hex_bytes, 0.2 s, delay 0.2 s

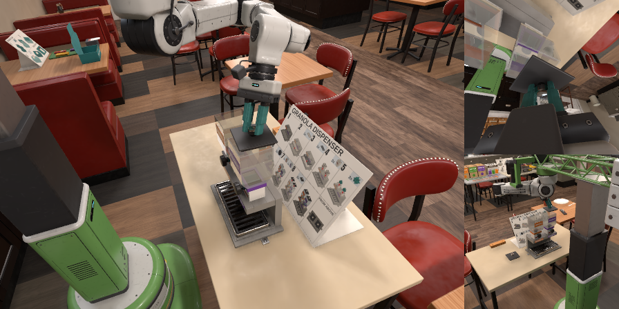R 19 388 572, -22 90 -37, 86 -1 -52, 25. Base. Camera 1549, -6 63 77, 100 9 0

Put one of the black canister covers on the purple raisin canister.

8287EF82B7F18047E6DB2800800800
